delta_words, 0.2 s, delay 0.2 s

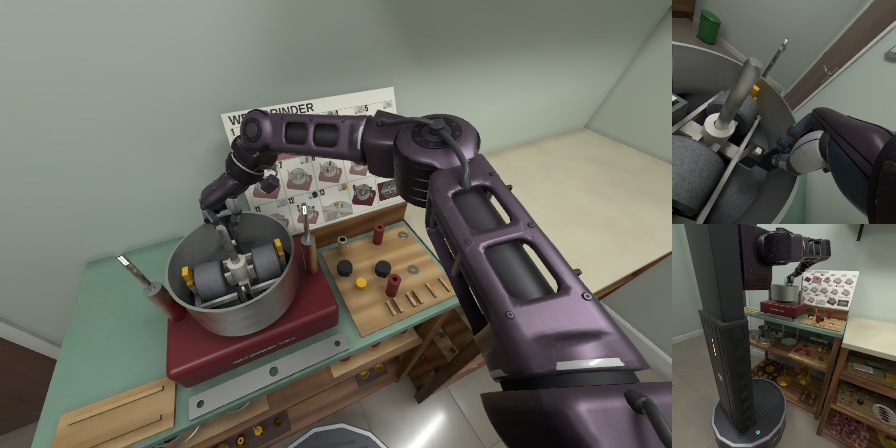R -210 367 344, -5 100 -6, -96 -7 -28, 0, tips 12 33 104, 19 43 106, 5 46 105, -9 36 47, -18 35 43. Base. Head -8 46. Camera 1394, 0 72 69, 100 0 0

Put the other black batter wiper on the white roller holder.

R right 1 up 1 cw 2 tipleft 1t504518493i498490496m499492496r500500500l500500500 B500500500
